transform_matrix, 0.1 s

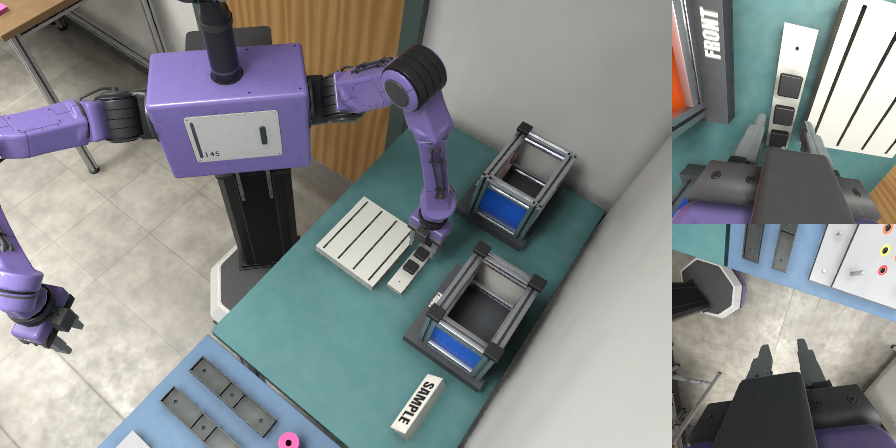R 530 -329 297, 1 0 -100, 95 -32 0, 38. L 294 434 67, 0 0 -100, -72 -70 0, 51. Base. Camera 937 111 1239, -53 8 -84, 13 99 1
right matrix: 0.319 0.948 0.005 0.530 0.948 -0.319 0.004 -0.329 0.005 0.004 -1.000 0.297; gripper: 0.038
left matrix: 0.698 -0.716 0.000 0.294 -0.716 -0.698 -0.003 0.434 0.002 0.002 -1.000 0.067; gripper: 0.051
base: 0.000 0.000 0.000

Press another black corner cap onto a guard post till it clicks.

right matrix: 0.319 0.948 0.005 0.531 0.948 -0.319 0.003 -0.328 0.004 0.004 -1.000 0.297
left matrix: 0.698 -0.716 -0.001 0.294 -0.716 -0.698 -0.007 0.435 0.004 0.005 -1.000 0.040
